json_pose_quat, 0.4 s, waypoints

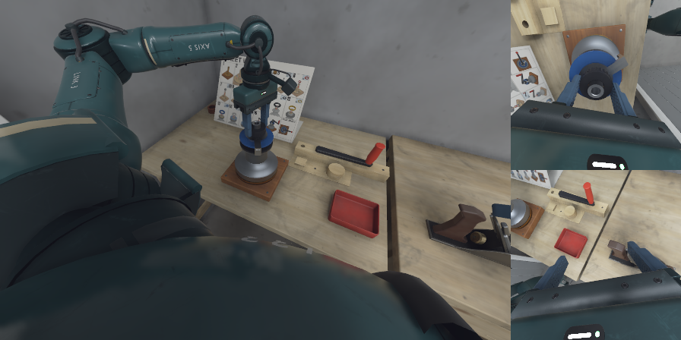R 492 -205 249, 42 50 -75, 76 -65 0, 110. L 408 322 208, 1 0 -100, -100 7 -1, 55. Base. Head 41 49. Camera 88 51 496, 50 43 -75, 65 -76 0
{"right": {"position": [0.492, -0.205, 0.249], "rotation": [0.148, -0.850, -0.393, -0.317], "gripper": 0.110}, "left": {"position": [0.408, 0.322, 0.208], "rotation": [0.002, -0.681, 0.733, -0.003], "gripper": 0.055}, "base": [0.000, 0.000, 0.000], "head": [0.710, 0.850]}

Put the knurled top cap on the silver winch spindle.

{"left": {"position": [0.408, 0.322, 0.205], "rotation": [0.003, -0.327, 0.945, 0.000], "gripper": 0.045}}
